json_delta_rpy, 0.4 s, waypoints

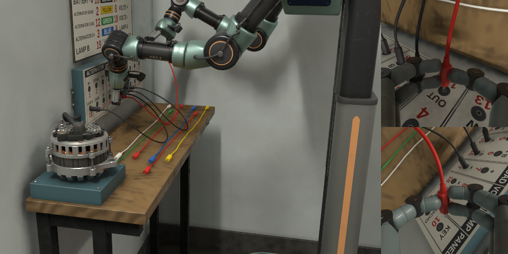R 584 -210 237, 30 46 -84, 50 67 55, 7, tips 0 -12 129, 12 11 130, -12 11 130. L 623 51 135, 19 -57 -80, -1 81 -59, 7, tips 0 13 129, 12 -11 130, -12 -11 130. Base. Camera 81 1459 501, 20 -93 -30, -98 -22 1

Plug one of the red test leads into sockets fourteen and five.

{"right": {"position": {"x": -0.3, "y": 0.0, "z": 0.2}, "grip": 0.00, "thumb": {"thumb_x": 0.0, "thumb_y": 15.8, "thumb_z": -11.2}, "index": {"index_x": 0.0, "index_y": -13.6, "index_z": -7.5}, "middle": {"middle_x": 0.0, "middle_y": -13.9, "middle_z": -8.0}}, "left": {"position": {"x": 9.6, "y": -0.8, "z": -1.7}, "rotation": {"roll": -0.1, "pitch": -1.0, "yaw": 0.2}, "grip": 0.00, "thumb": {"thumb_x": 0.0, "thumb_y": -15.1, "thumb_z": -10.3}, "index": {"index_x": 0.0, "index_y": 13.8, "index_z": -8.0}, "middle": {"middle_x": 0.0, "middle_y": 13.8, "middle_z": -7.5}}, "base": {"forward": 0.1, "left": 0.0, "turn_left": 0.0}}
